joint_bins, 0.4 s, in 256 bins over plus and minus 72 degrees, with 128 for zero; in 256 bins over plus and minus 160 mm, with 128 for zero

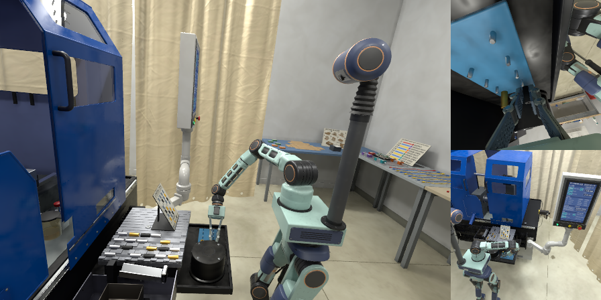R joints 73 85 34 88 -14 50 48, 367 -148 722, 1 71 -71, -100 2 0, 16. Torso joints 428. Base. Camera 375 886 1514, -2 -96 -26, -100 0 9

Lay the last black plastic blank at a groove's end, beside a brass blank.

129 122 129 133 130 128 129 0 128 128 128 128
